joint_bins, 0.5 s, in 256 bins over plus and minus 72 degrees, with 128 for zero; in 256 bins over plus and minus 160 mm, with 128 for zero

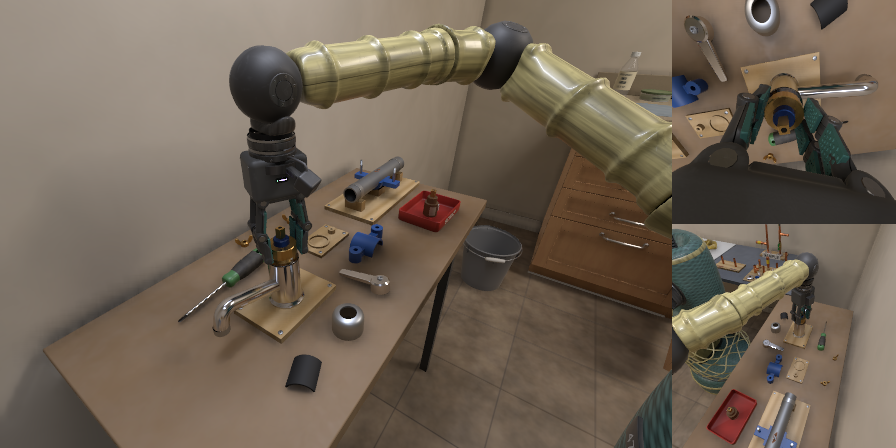R joints 115 30 80 107 -69 -87 -80, 666 -2 909, 1 0 -100, 44 90 0, 45. Torso joints 417. Camera 351 297 1199, 49 -70 -52, -82 -58 0

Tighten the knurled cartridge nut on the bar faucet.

135 126 119 128 133 134 203 80 128
